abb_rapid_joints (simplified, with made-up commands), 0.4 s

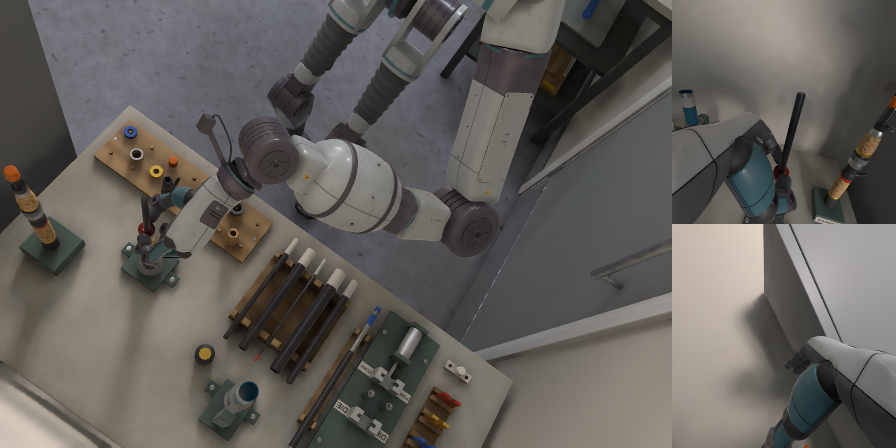R joints 90 62 -21 138 -121 78 -72, 585 -191 1483, 54 72 -43, 84 -48 25, 119, tips 21 -14 152, 30 130 154, 6 130 155. L joints 50 29 -40 120 7 -77 96, 721 31 959, 37 -55 -75, -85 -53 -3, 9, tips 25 -36 134, 26 -76 136, 9 -55 83. Torso joints 488. Camera 930 294 1957, -41 -4 -91, -62 74 25
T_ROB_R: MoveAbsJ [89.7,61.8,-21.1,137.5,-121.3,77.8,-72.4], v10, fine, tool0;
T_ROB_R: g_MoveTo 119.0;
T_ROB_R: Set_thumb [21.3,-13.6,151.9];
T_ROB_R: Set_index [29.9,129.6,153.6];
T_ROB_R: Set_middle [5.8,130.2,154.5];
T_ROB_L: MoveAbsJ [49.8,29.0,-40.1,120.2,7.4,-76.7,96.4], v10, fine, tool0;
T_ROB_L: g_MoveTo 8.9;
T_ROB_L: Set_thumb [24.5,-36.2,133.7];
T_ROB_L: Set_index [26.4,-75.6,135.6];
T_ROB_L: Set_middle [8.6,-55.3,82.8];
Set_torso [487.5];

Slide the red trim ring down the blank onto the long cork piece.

T_ROB_R: MoveAbsJ [89.6,61.9,-21.1,137.5,-121.3,77.8,-72.4], v10, fine, tool0;
T_ROB_R: Set_thumb [21.2,-13.5,151.9];
T_ROB_L: MoveAbsJ [45.7,29.1,-41.4,116.5,3.3,-69.9,97.8], v200, fine, tool0;
T_ROB_L: g_MoveTo 0.0;
T_ROB_L: Set_thumb [24.8,-39.9,132.2];
T_ROB_L: Set_index [27.4,-72.7,134.4];
T_ROB_L: Set_middle [8.6,-55.3,82.4];
